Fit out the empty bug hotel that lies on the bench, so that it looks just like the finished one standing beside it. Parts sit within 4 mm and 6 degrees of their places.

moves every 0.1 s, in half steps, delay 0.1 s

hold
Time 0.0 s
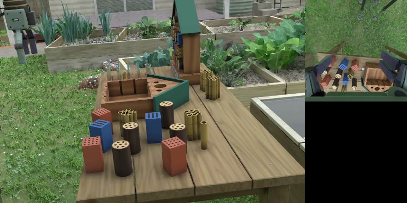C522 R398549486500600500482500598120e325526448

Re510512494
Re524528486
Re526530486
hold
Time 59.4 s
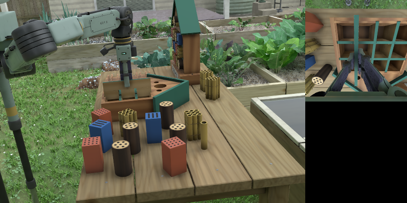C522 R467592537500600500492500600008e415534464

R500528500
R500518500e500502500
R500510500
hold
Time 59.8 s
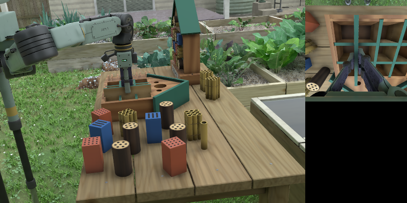C522 R467596537500600500492500600008e415536463

hold
hold
R500508500
R500518500
R500528500
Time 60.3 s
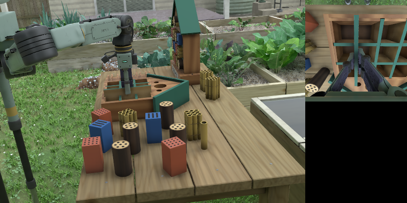C522 R467598537500600500492500600008e415536463

R500530500
R498526500
R500516500
R500508500
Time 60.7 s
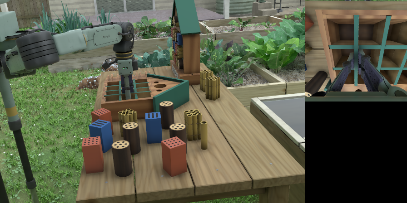C522 R467604537500600500492500600008e416539463

hold
hold
R500500500500500500540
R500500500500500500540
R500500500500500500540
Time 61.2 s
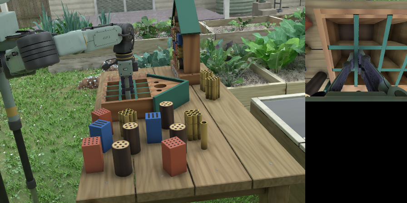C522 R467604537500600500492500600010e416540463

R500500500500500500540
R500500500500500500539
hold
hold
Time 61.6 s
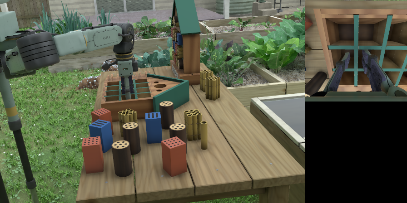C522 R467604537500600500492500600038e416540463

hold
hold
hold
R500498500
R500488500
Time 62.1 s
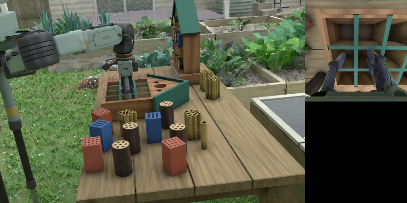C522 R467604537500600500492500600060e416540463

R500472500
R500450500e494470506
R500432496
R500434480500492500500
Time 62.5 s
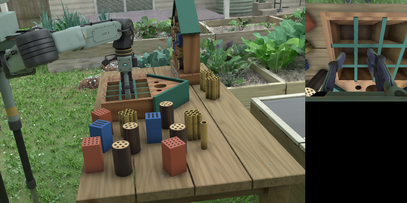C522 R467598537500600500492500600060e415537463

R502448458500484500500
R504464432500476500500
R504478414500470500500e450516470
R504488402500466500500e446522468
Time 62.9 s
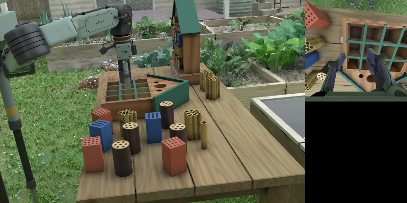C522 R468586529500600500481500598060e409535460

R502496404500466502500e452526472
R504500404498464500500e454528474
R504502404498464500500e456522478
R502504406498466500500e452496486
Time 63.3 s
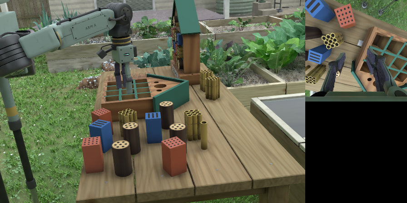C522 R469585508500600501457499590060e398540453

R504506414498470500500e456492490
R502510434498476500500e470502492
R502514460500484500500e486510494
R502516482
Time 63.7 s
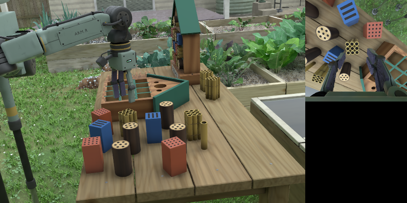C522 R469586490500600500438500579060e390541451

R500516496
R500510500
R500504500
hold
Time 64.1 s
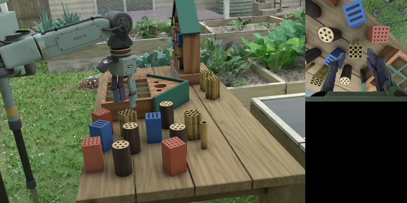C522 R469589488500600500436499577060e389543450

hold
R500508500
R502520500
R502534500
R502542500
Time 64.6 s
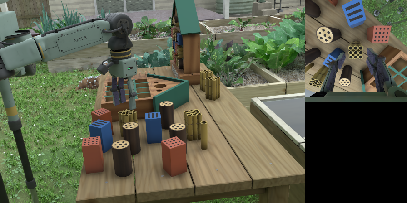C522 R469591488500600500436500577060e389544450

R502536500
R500524500
R500512502500498500500
R500504500
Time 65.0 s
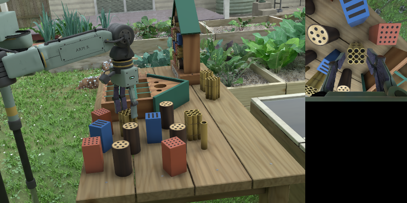C522 R470598488500600500436500577060e389548449

hold
hold
R500500500500500500460
R500500500500500500460
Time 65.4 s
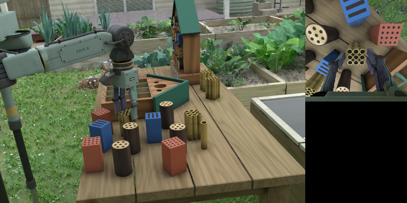C522 R470599488500600500435500576059e389549449

R500500500500500500460
R500498500500500500460
R500498500500500500490
R500500500500500500490
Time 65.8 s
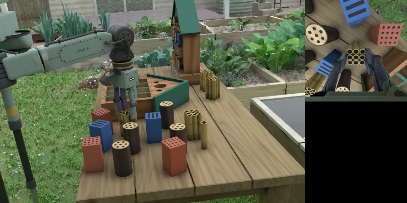C522 R470599488500600500435500576048e389549449

R500500500500500500490
hold
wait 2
R500498500
R500486500e498486502
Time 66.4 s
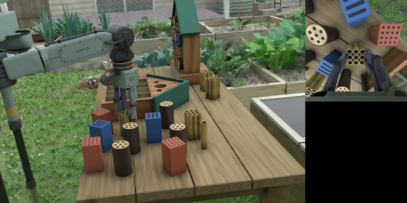C522 R470599488500600500435500576047e389549449

R500468502
R498442508500504500500
R494420518500506500500
R488414538500512500500e504446514
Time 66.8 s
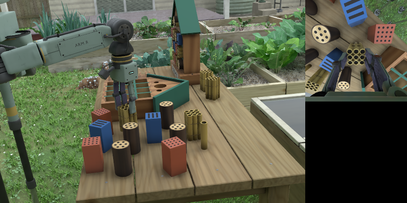C522 R470592488500600500436500577047e389545450

R480418558500518500500e510440520
R474440576500524500500e510448520
R472460588500528500500e514454520
R468476598500532502500e518454522
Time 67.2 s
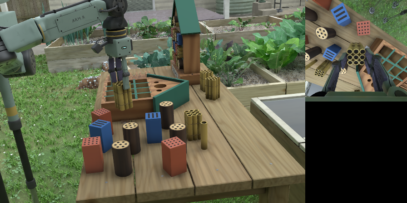C522 R466575500500600500446500584047e390533453

R466490602502532502500e524462524
R466500600502532500500e538490518
R468502602502532500500e546496518
R468504600502532500500e558502522
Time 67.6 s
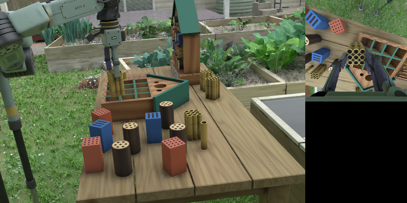C522 R458572521500600499468501595047e396526458

R470508596502530502500e558496528
R476512574502524502500e550504522
R484516550500516500500e544518514
R492518524502508500500
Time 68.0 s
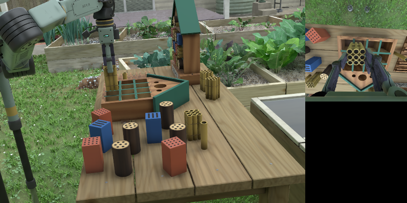C522 R452574541500600499489500599047e407525463

R498518506
hold
R502504500
hold
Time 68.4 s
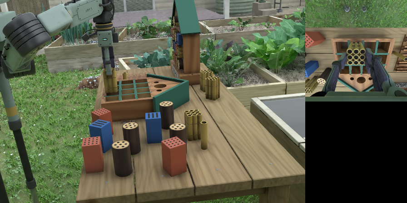C522 R451577544499600500492500600047e411528464

hold
hold
R502508498
R502518498
R502524500
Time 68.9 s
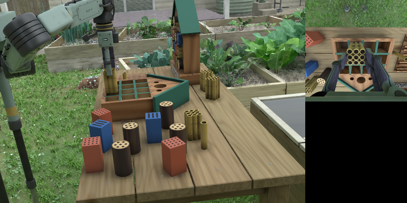C522 R451578544500600500492500600047e411529464

R502528500
R500540500
R500552500
R500558500e504518496
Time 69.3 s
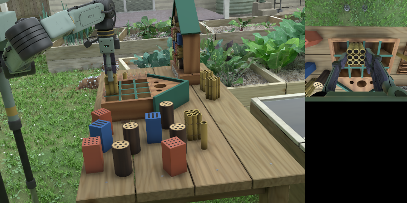C522 R452585544499600500492500600047e412532463

R500552500
R498538500
R498524500
R500510500
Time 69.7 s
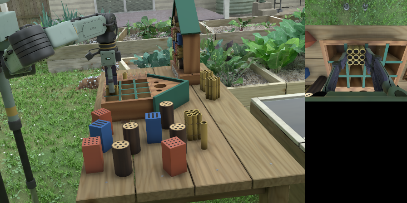C522 R452596544500600500492500600047e413536462

hold
hold
R500500500500500500512
hold
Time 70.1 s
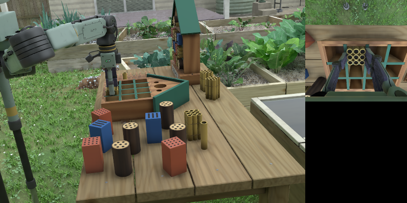C522 R452597544500600500492500600047e413537462

hold
hold
hold
hold
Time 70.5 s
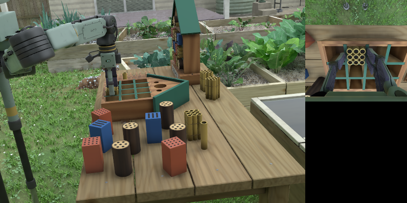C522 R452597544500600500492500600060e413537462

R500492500
R500480500
R502468492500498500500
R504458476500494500500
R508458450500488500500
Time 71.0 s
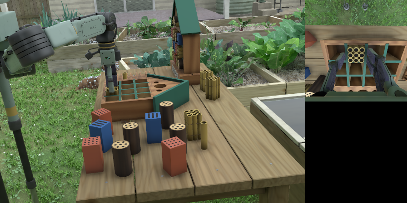C522 R452593543500600500491500600060e412535462

R510468422500480500500e446516468
R514480404500474500500e438526464
R516488396498472500500e438530466
R516492396498474500500e434512474
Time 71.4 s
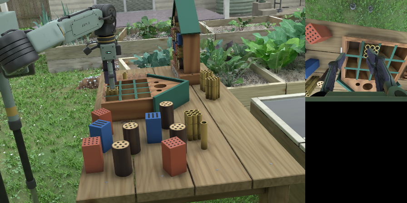C522 R454586528500600501478499597060e401539455

R514496394498472500500e432500480
R514498394498472500500e440502484
R516500394498472500500e442490490
R516500396500472500500e452492494
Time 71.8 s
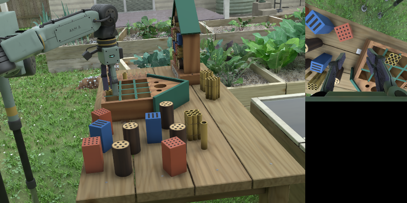C522 R457585505500600500458500591060e388541450

R516500394498472498500e464510492
R516502394498472498500e468500496
R516502396498472500500e472488500
R516498392498472500500e482494500
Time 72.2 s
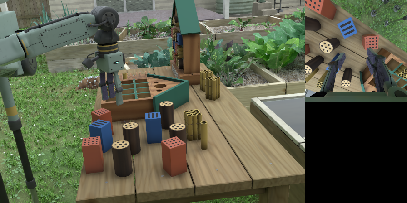C522 R461585482500600501441499580060e379541449

R516500396500472500500e490512496
R516502396500472498500e500516496
R516504396498472498500e506516496
R516504394498474500500e512514498
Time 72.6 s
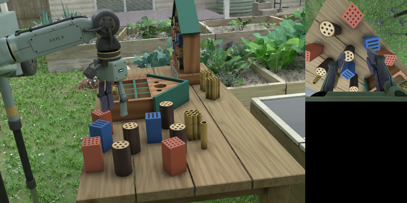C522 R464585460500600501425499566060e377542448

R516506402498474500500e518510500
R514508418498478500500e520510500
R510510442498484498500e512506500
R506514466498490498500e504504500
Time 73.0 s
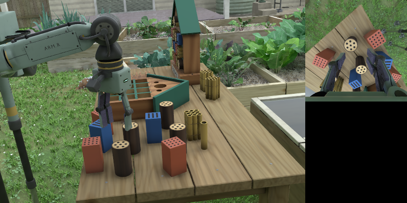C522 R467586439499600501414499551060e380545448

R504516488e504510498
R504514500e502508498
R502508502
hold
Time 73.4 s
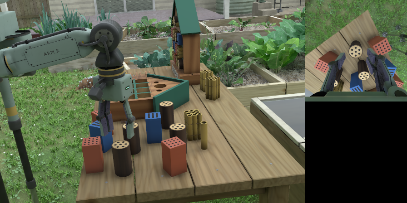C522 R468589434500600500412500548060e381546448

hold
hold
R500510500
R502520500
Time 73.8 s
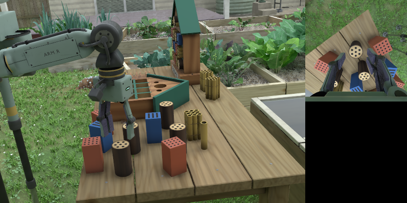C522 R468590434500600500412500548060e380547448

R502534500
R502540500
R500536500
R500524500
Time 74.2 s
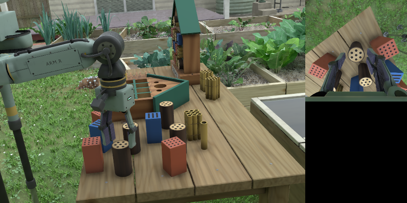C522 R468596434500600500412500548060e380550447

R500514500
hold
hold
hold
R500500500500500500460
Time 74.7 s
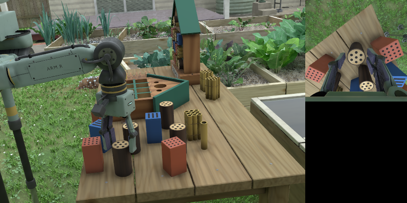C522 R468599434500600500412500548060e380552447

R500500500500500500460
R500500500500500500460
R500500500500500500460
R500500500500500500490
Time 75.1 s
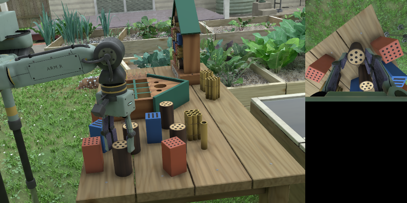C522 R468599434500600500412500548048e380552447

R500500500500500500490
R500500500500500500490
hold
hold
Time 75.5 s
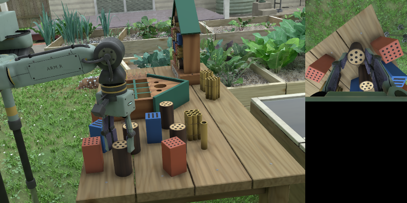C522 R468599434500600500412500548047e380552447

hold
R500492500
R500478500
R498454506e504472504
R498430516500498500500e500456508
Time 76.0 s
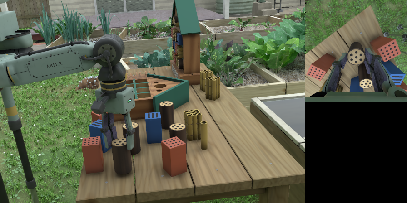C522 R468596434500600500412500548047e380551447

R494414534500494500500e498438512
R490416554500490500500e492432514
R488428574500486500500e488442514
R486446588500484502500e490462510
